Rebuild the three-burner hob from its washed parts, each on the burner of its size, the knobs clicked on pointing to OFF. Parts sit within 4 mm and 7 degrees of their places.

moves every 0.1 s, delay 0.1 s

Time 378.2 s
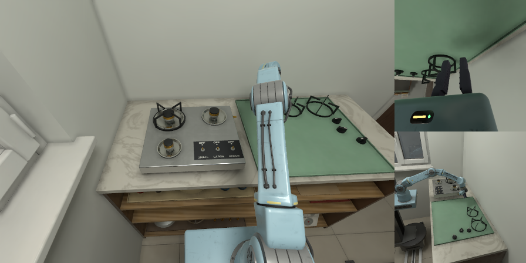C546 R593645445523594525426500567019e554578358

B500459500
B500451501
B500445501
B500440500
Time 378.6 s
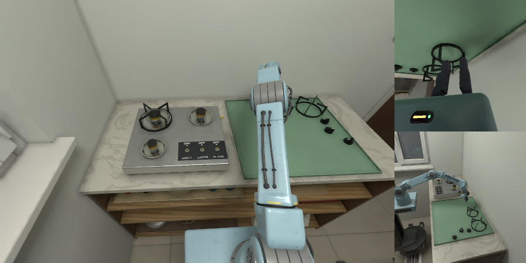C546 R593645445523594525426500567019e554578358

B500437500
B499436500
B499437501
B500440501
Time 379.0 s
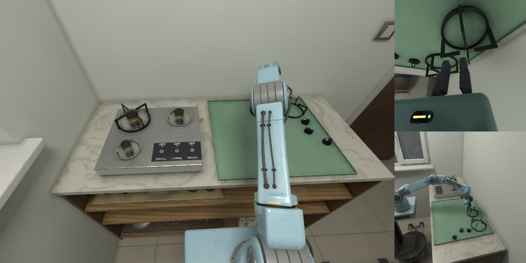C546 R593645445523594525426500567019e550579358

B500444500
B500450500
B500457500
B500466500
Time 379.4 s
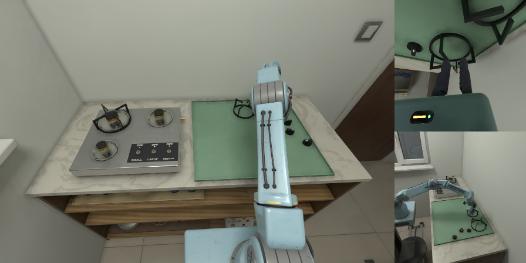C546 R593645445523594525426500567019e552579358

B500476500
B500486500
hold
hold
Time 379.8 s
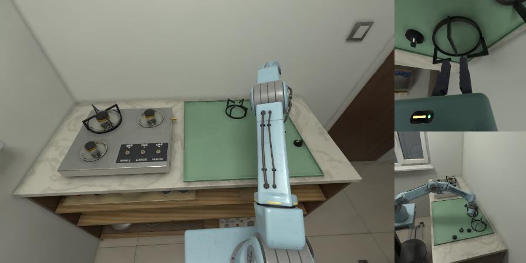C546 R593645445523594525426500567019e554579358

hold
hold
hold
hold
R504506501
